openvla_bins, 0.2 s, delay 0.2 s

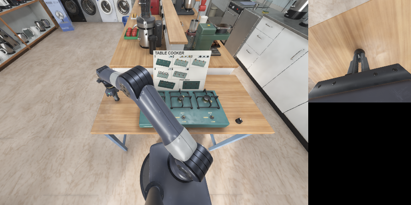R -285 -41 772, -1 57 82, 5 -82 57, 11. Base. Head 0 55. Camera 655, 0 -57 -82

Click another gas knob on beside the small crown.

138 116 105 126 137 141 0 128 128 128 128 128
